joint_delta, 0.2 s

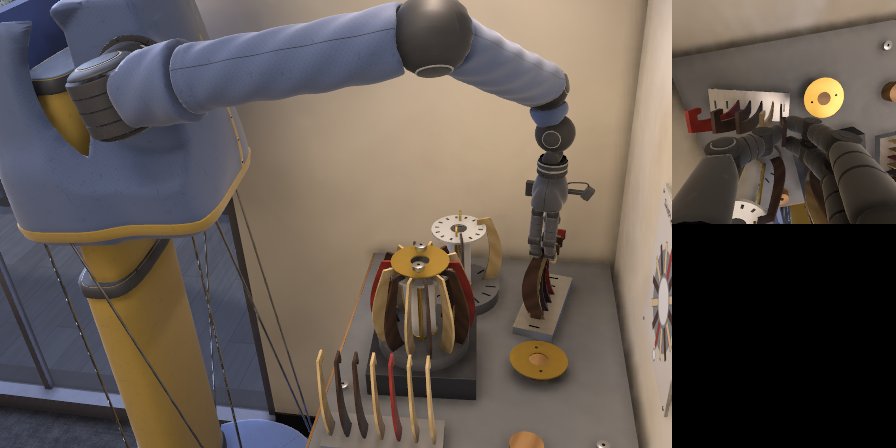R joints 102 10 -126 82 -61 17 -90, 846 -7 232, -2 -5 -100, -31 -95 5, 0, tips 0 -11 176, 15 10 177, -15 10 178. Torso joints 889. Base. Camera 677 -1302 1071, -19 84 -51, 98 16 -10

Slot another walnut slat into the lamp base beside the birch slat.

R517505507510489510501500t500528484i500479490m500477489 B500500500
